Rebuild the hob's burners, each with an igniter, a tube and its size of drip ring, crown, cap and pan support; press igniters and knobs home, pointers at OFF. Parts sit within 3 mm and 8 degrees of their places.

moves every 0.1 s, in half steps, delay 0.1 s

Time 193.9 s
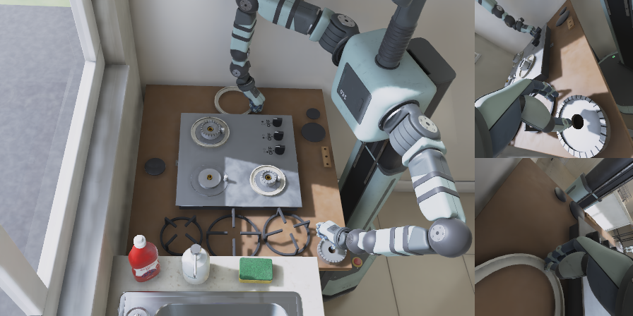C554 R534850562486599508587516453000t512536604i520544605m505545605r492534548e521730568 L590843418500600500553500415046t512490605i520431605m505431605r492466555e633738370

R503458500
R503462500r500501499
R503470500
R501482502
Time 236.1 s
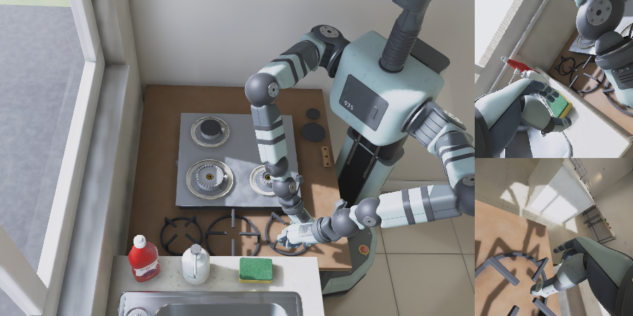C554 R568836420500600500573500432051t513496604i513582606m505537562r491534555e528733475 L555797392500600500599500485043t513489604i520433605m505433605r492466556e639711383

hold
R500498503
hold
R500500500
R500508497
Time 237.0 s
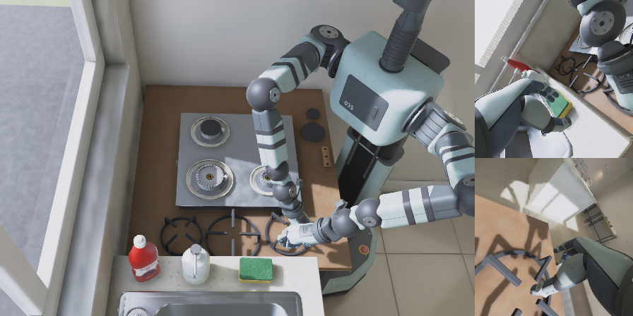C554 R568840419500600501572501431051t513496604i513582606m505537562r491534555e530736473 L555796392500600500599500485043t513489604i520433605m505433605r492466556e639711383

R500516503
hold
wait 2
Rt500504500i500498500
Rt500506500i500496500
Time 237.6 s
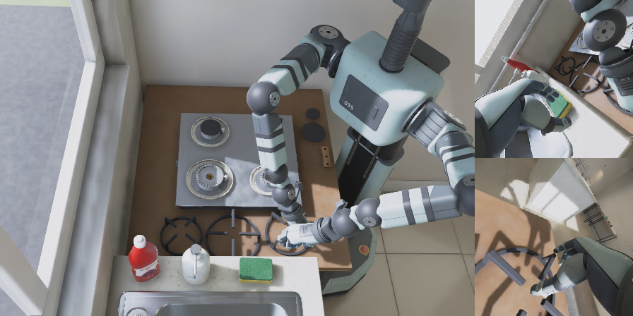C554 R568843419500600501572501431049t513498604i513581606m505537562r491534555e530739473 L555796392500600500599500485043t513489604i520433605m505433605r492466556e639711383

hold
Rt500505500i500497500
Rt500505500i500496500
Rt500505500
Rt500504500i500497500
Rt499500500i500497500
Rt500499500i500497500
Ri500501500
Rt500508500i500493500
R500500503t501518499i501484499m500500497r500500498
Rt502526497i502475497
Rr500500497
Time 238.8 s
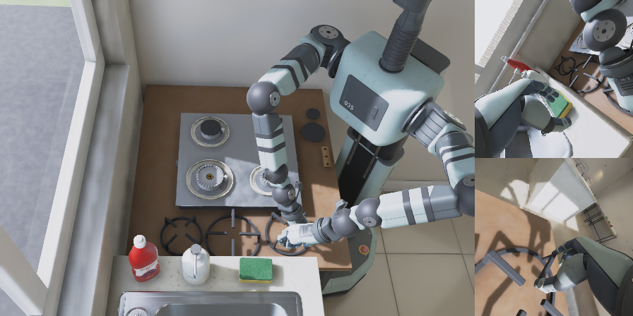C554 R568843419500600501572501431036t513506605i513573606m505537562r491534555e530739473 L555796392500600500599500485043t513489604i520433605m505433605r492466556e639711383

Rt501526496i502475496m500500497
Rr500500498
Rm500500497r500500498
Rm500500497r500500498
hold
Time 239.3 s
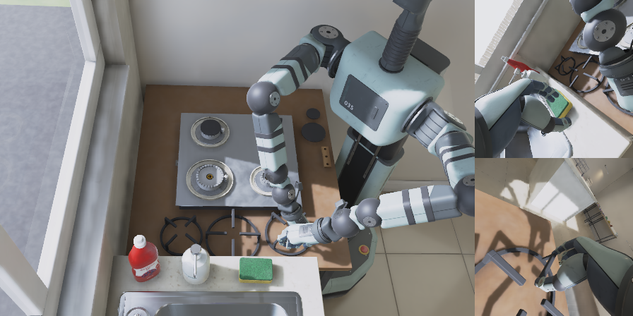C554 R568843419500600501572501431035t513507605i513572606m505537557r491534551e530739473 L555796392500600500599500485043t513489604i520433605m505433605r492466556e639711383

R503492503m500500498r500501498
R501478504
R500458503m500501498r500501498e491470511
R498436501
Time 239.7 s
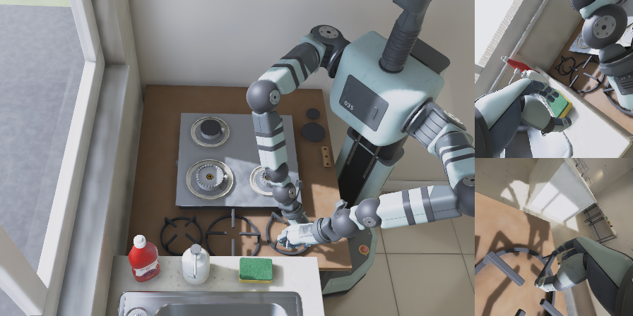C554 R568841419500600501572501431035t513507605i513572606m505537554r491534549e530738473 L555797392500600500599500485043t513489604i520433605m505433605r492466556e639711383

R493416511500502500500
R481402527500508500500t502526495r500501499
R459414551501514502500
R436448576501518502500
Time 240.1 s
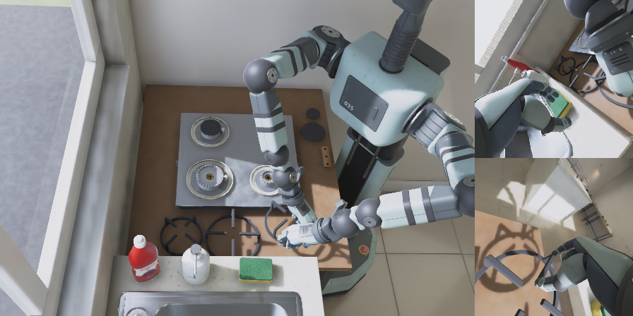C554 R565823422500600500569500428035t512508605i513572606m505538553r491535548e527724479 L555796392500600500599500485043t513489604i520433605m505433605r492466556e639711383

R422478593500520500500e446470588
R418492598500522500500e447486595
R417496600501524502500
R418496598501526502500
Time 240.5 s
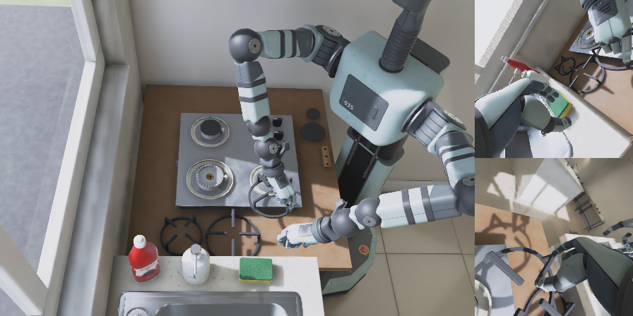C554 R549819442500600500557500418035t513508605i513572605m505538553r491536547e516715497 L555797392500600500599500485043t513489604i520433605m505433605r492466556e639711383

R418496598501528502500
R420496597501528502500
R417496600501528502500
R418496598503526500500 L501498502
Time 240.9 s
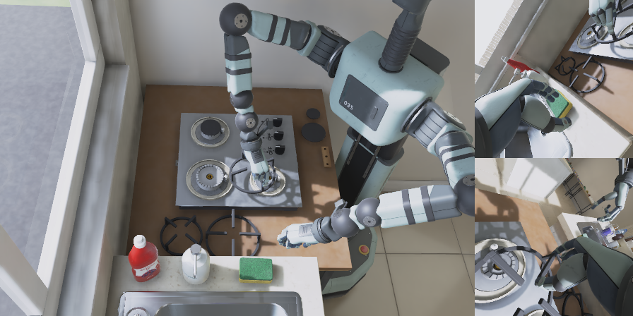C554 R531818463500600500539500408035t513508605i513572605m505538553r491536547e509713521 L555796392500600500599500485043t513489604i520433605m505433605r492466556e639711383

R420496597504526502500e508498608
R415496598503526503500e516502605
R420496597501524502500
R418496598503524500500
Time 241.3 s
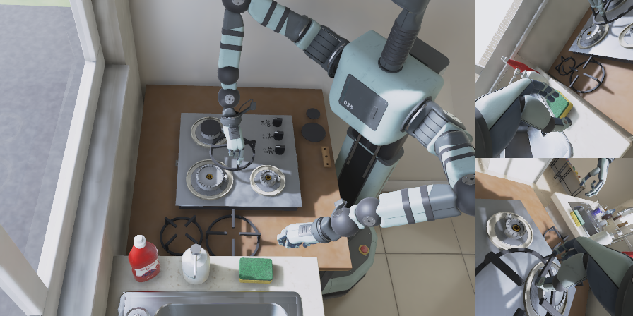C554 R513818483500600500521500402035t513508605i513572605m505538553r491536547e511713545 L555796392500600500599500485043t513489604i520433605m505433605r492466556e639711383

R420496597503522500500
R425496590503518503500
R435500579503514503500
R453506559503510500500
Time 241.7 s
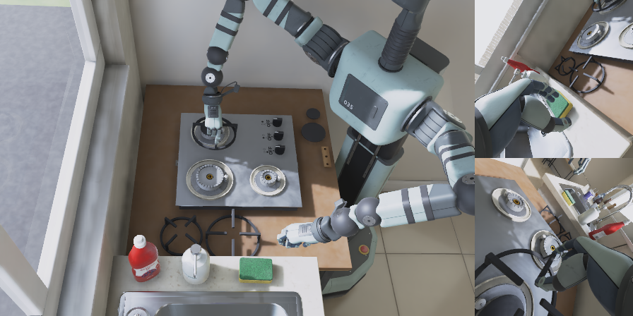C554 R497818503500600500506500400035t513508605i513572606m505538553r491536547e516713561 L555796392500600500599500485043t513489604i520433605m505433605r492466556e639711383

R469510537
R489508515
R500506503
R504502499
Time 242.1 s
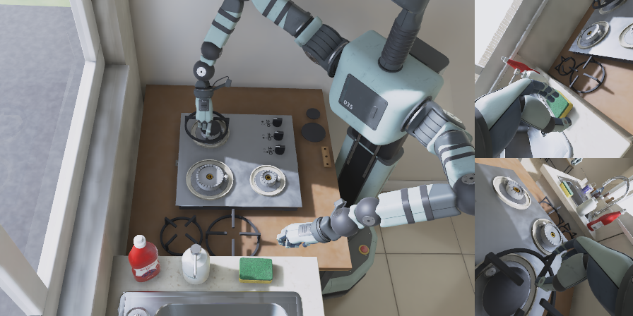C554 R491821510500600501503501400035t513508605i513572605m505538553r491536547e517715563 L554796392500600500599500485043t513489604i520433605m505433605r492466556e639711383

R503500500
hold
hold
hold
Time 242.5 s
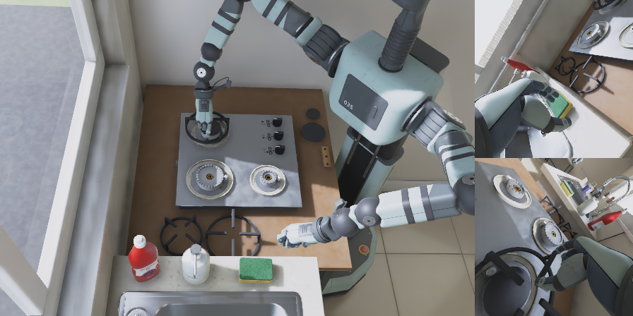C554 R491822510500600501503501400035t513508605i513572605m505538553r491536547e516716563 L555796392500600500599500485043t513489604i520433605m505433605r492466556e639711383

hold
R504496499
R506496498
R506494498
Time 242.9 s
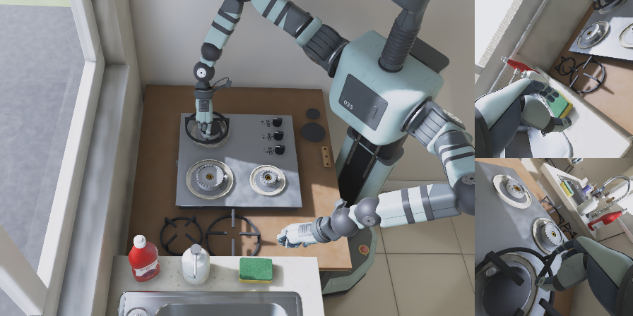C554 R491822510500600501503501400035t513508605i513572605m505538553r491536547e516716563 L554796392500600500599500485043t513489604i520433605m505433605r492466556e639711383

hold
hold
hold
R508496501504502502500
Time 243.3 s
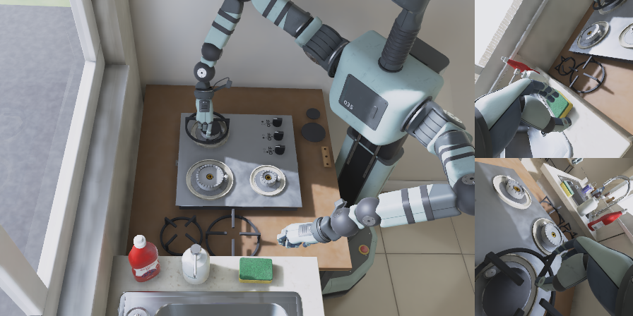C554 R491822509500600501503501400035t513508605i513572605m505538553r491536547e516716563 L554796392500600500599500485043t513489604i520433605m505433605r492466556e639711383

R514498501508502501500
R517500501508502501500
R514504501507500502500
R511510501506500500500
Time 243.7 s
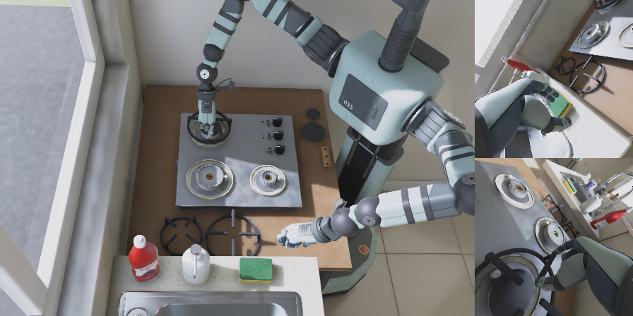C554 R493822510499600505502505400035t513508605i513572605m505538553r491536547e516714562 L555796392500600500599500485043t513489604i520433605m505433605r492466556e639711383

R506516500e493520501
R503516500e494522505
R503512500e494516500
Re495506494
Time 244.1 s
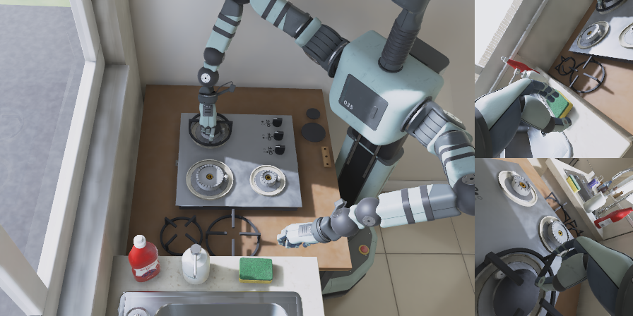C554 R494826510500600507502507400035t513508605i513572605m505538553r491536547e515717562 L554796392500600500599500485043t513489604i520433605m505433605r492466556e639711383

R503498500
hold
hold
hold
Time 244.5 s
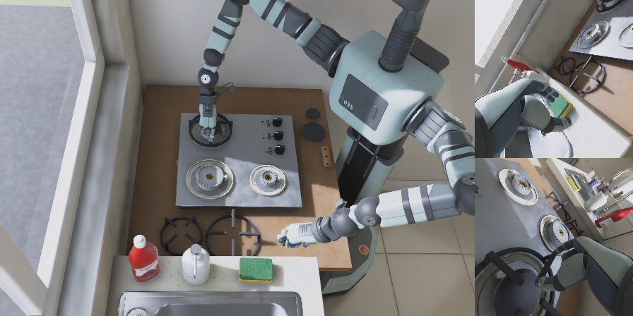C554 R494827510500600507502507400035t513508605i513572605m505538553r491536547e515718562 L555796392500600500599500485043t513489604i520433605m505433605r492466556e639711383

R501502502
R501506502500500500500
R503508500
R503506500
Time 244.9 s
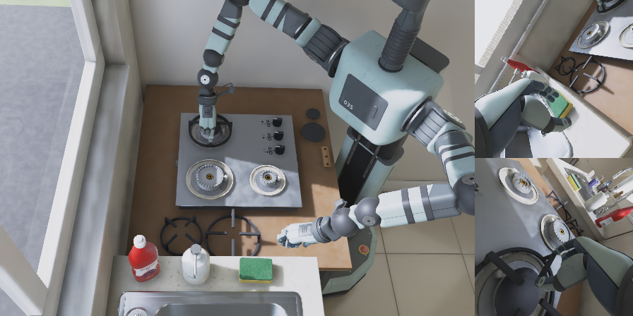C554 R494828510500600507502507400035t513508605i513572605m505538553r491536547e515719562 L555796392500600500599500485043t513489604i520433605m505433605r492466556e639711383

R503504500
R503504500
R503506500
R503508500
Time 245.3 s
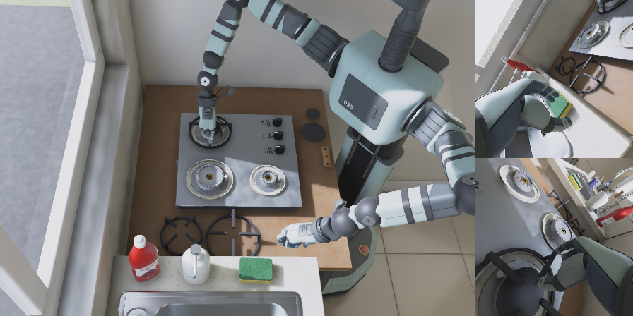C554 R494830510500600507502507400035t513508605i513572605m505538553r491536547e514721562 L555796392500600500599500485043t513489604i520433605m505433605r492466556e639711383

hold
hold
hold
R504498499500500500500t501513499i500487499
R504500499t501500500i500499500
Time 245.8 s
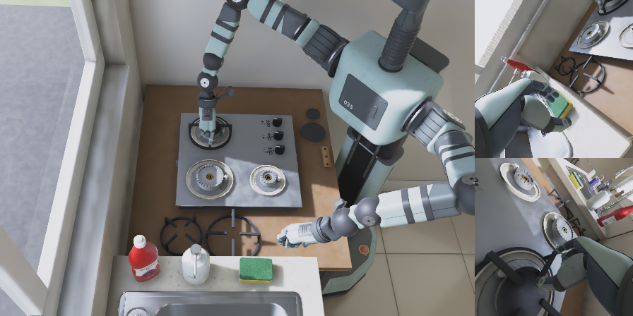C554 R493832510500600507502507400035t513508605i513572605m505538553r491536547e513722562 L554796392500600500599500485043t513489604i520433605m505433605r492466556e639711383

Rt500499500i500501500
hold
R501496502t500499500i500501500
R501492502
R504480502t500496500i500505500
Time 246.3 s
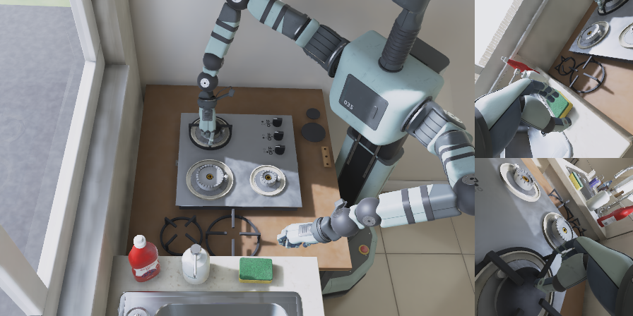C554 R493831510500600506502506400039t513505605i513575605m505538553r491536547e513722562 L555796392500600500599500485043t513489604i520433605m505433605r492466556e639711383

R504464502t500492500i500508500m500499504r500499504
R503446500t500494500m500500505
R503432500i500503500m500500505r500499505
R503424500i500499500m500500505r500499505
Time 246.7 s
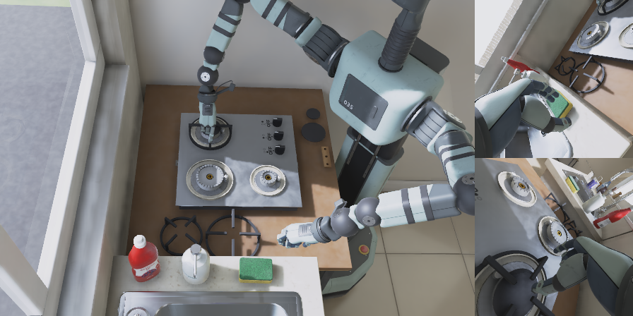C554 R494823510500600506502506400049t513498605i513582605m505537557r491535551e516717562 L555796392500600500599500485043t513489604i520433605m505433605r492466556e639711383

R503420500i500498500m500499504e529434488
R504424502i500498500m500499504e528430471
R503430500e526432462
R503442500e521446463
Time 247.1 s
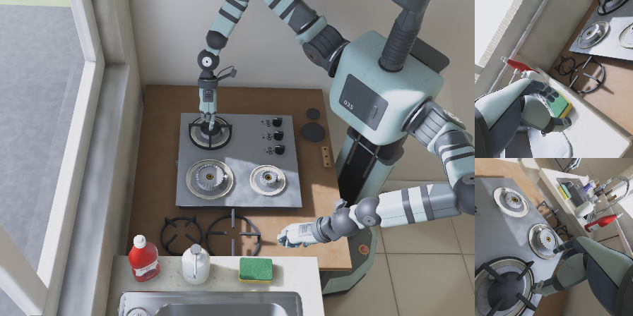C554 R494807510499600506501506400048t513498605i513580605m505536562r491534555e522702560 L555796392500600500599500485043t513489604i520433605m505433605r492466556e639711383

R504454499e518460469
R503474500
hold
hold
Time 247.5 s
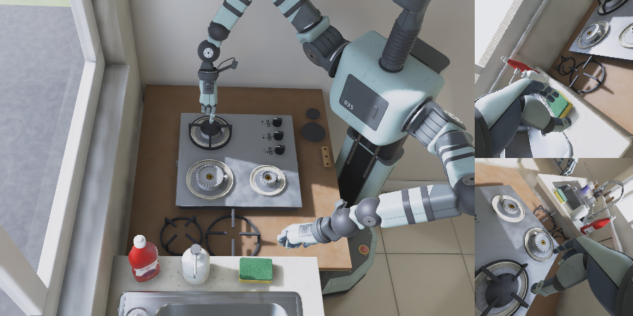C554 R494799510500600506501506400048t513498605i513580605m505536562r491534555e526693554 L555796392500600500599500485043t513489604i520433605m505433605r492466556e639711383

hold
hold
hold
B498503497
B491511487
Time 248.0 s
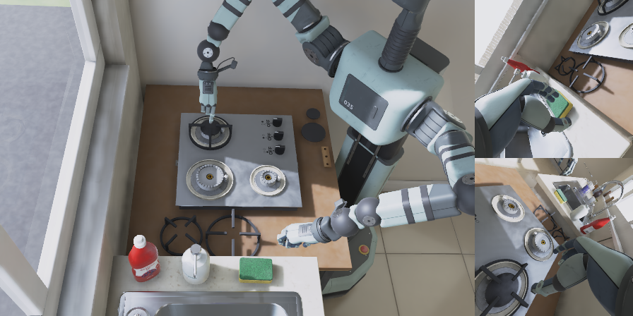C554 R493799510500600506501506400048t513498605i513580605m505536562r491534555e526693554 L555796392500600500599500485043t513489604i520433605m505433605r492466556e639711383

B483522472
B475532458
B468541448
B464546443
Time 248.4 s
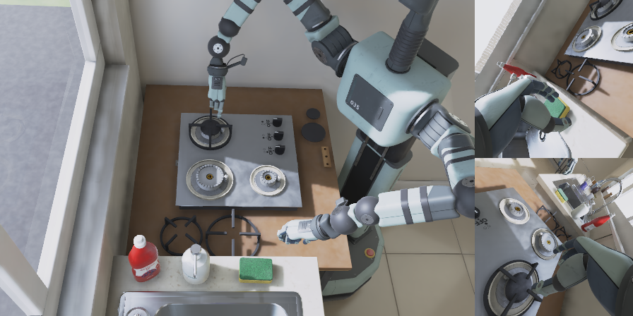C554 R504800518501600506494506400048t513498605i513580605m505536562r491534555e541693560 L556797396500600500597500478043t513489604i520433605m505433605r492466556e641711380

B464548441
B466546443
B469541449
B474534458
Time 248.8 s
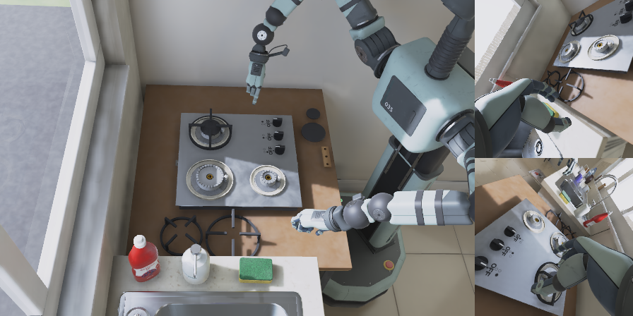C554 R535798533501600506477506403048t513498605i513580605m505536562r491534555e576693567 L565796403499600500592500462043t513489604i520433605m505433605r492466556e644711374

B483523471
R500500503 B492511485
hold
hold
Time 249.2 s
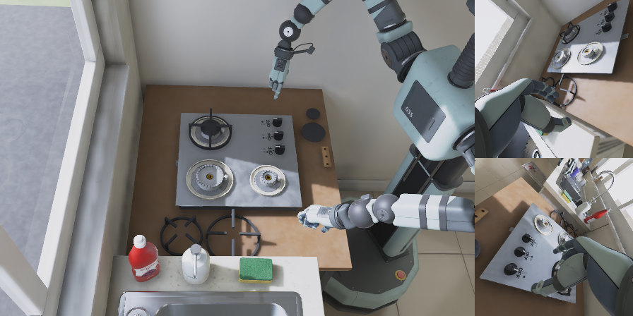C554 R552798538501600506468506406048t513498605i513580605m505536562r491534555e596693569 L570796406499600500588501453043t513489604i520433605m505433605r492466556e644711370

hold
hold
hold
hold
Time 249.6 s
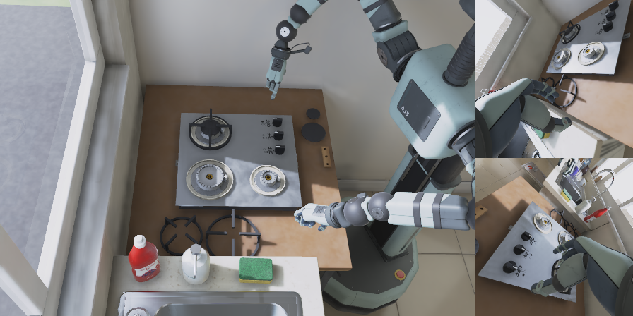C554 R549800539502600506468506405048t513498605i513580605m505536562r491534555e596693569 L567797407500600500588500453043t513489604i520433605m505433605r492466556e644711370

hold
hold
hold
hold
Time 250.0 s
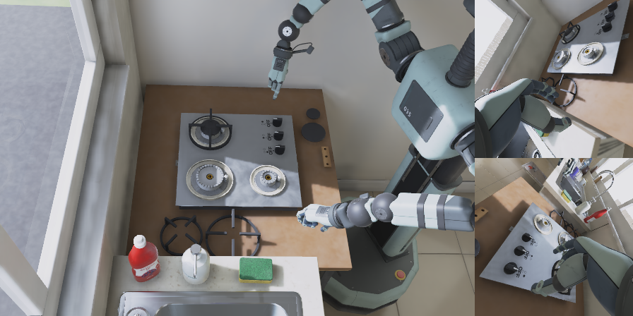C554 R550799538502600506468506405048t513498605i513580605m505536562r491534555e596693569 L569796407500600500588500453043t513489604i520433605m505433605r492466556e645711370

Ri500501500m500500501
Rt500498500i502504500m499502513
Rt500494500i505507500m499517533
Rt500492499i506507499m499537540
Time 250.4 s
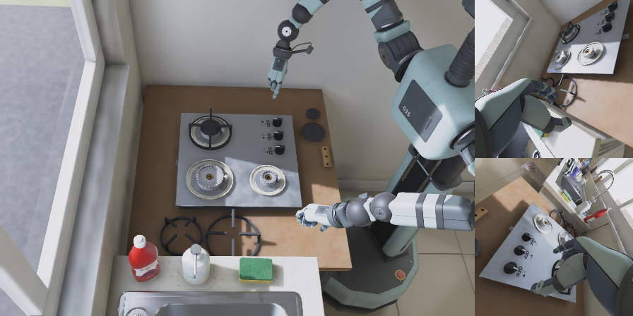C554 R550799539502600506468506405049t513498605i513581605m505536565r491534555e596693569 L568796407500600500588500453043t513489604i520433605m505433605r492466556e645711370

Ri505505499m501548530
Rm501540512
Rm501523501
hold
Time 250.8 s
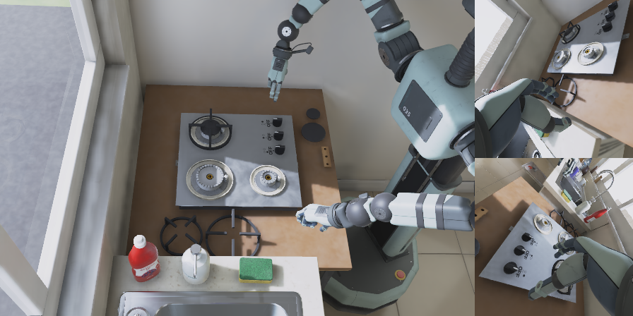C554 R550799538502600506468506405081t513490604i519589604m505580606r491534555e596693569 L568796407500600500588500453043t513489604i520433605m505433605r492466556e645711370

Ri500497501m500500499
R515506505500494500500t500503501i500494501m500495500e493502495
R532520512500488500500t500504501i500493501m500494500e485502489
R555536524498472501500m500495500e471508478
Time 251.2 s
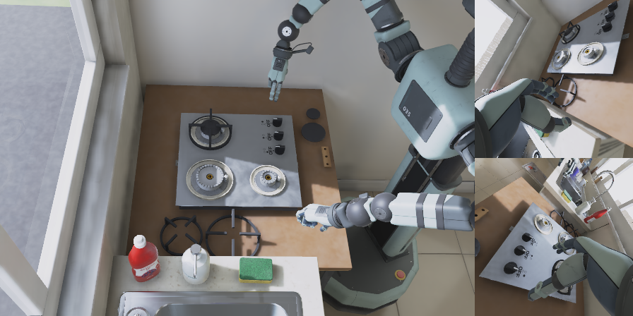C554 R551799539502600506470506405081t513490603i520586605m505587605r491534555e596693569 L568796407500600500588500453043t513489604i520433605m505433605r492466556e645711370

R573550533498454501500t500505501e463520481
R584558537497438500500t500505501i500499500m500497500e459536492
R589560540497428500500t499500500i501500500m500499501
R590562541497422500500t500501500
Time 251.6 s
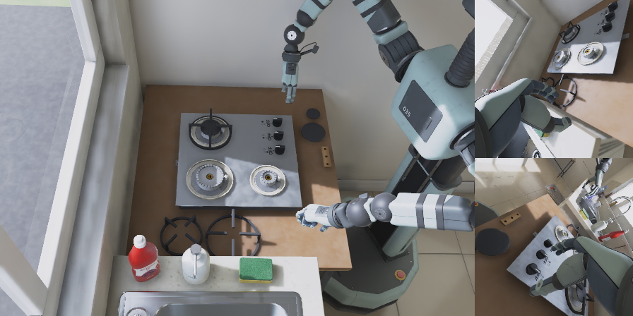C554 R565809545500600505500505400073t513496605i520581606m505582605r491534555e589697566 L568796407500600500588500453043t513489604i520433605m505433605r492466556e645711370

R588560538496420498500t500509501i500495500m500495500r500500499
R584562537496420498500t500519502i499491501m500491500r500500497
R584570537496420498500t500499500i500502500m500502500r501500500
R573578530499428498500t500494499i500504500m500505500r500500502
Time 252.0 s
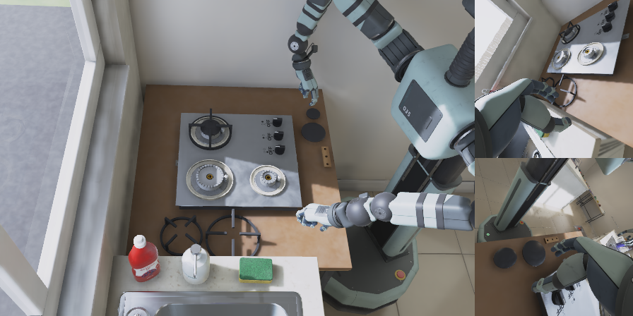C554 R583823554499600502555502416061t513503606i520577606m505577605r491534554e578707560 L568796407500600500588500453043t513489604i520433605m505433605r492466556e645711370

R552584521499440498500
R532576512499458498500
R517560504500476500500t500498499e476566475
R507538502500490500500e485546479
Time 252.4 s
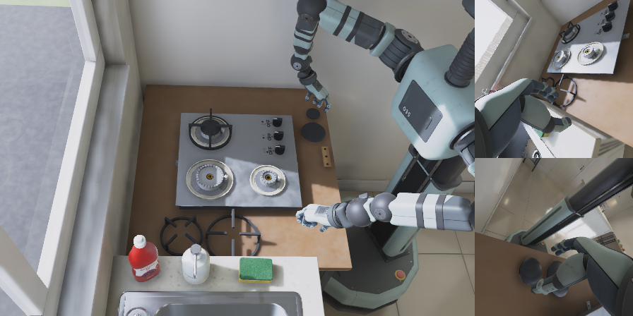C554 R594840559500600500586500448071t513498605i520581606m505582605r491534556e567725552 L568796407500600500588500453043t513489604i520433605m505433605r492466556e645711370

R503520500e494526492
R502510499
hold
R503502500
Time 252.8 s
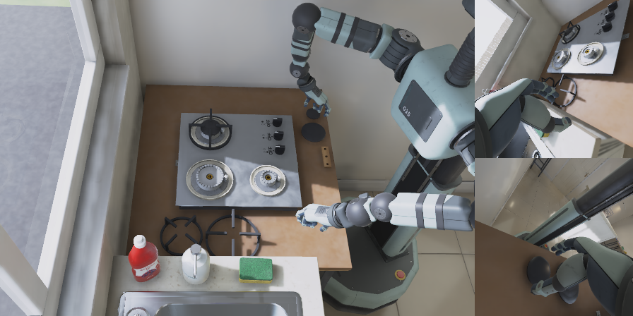C554 R595846559500600500588499452072t513497604i520581606m505582605r491534556e565732550 L568796407500600500588500453043t513489604i520433605m505433605r492466556e645711370

hold
hold
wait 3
R501498502
hold
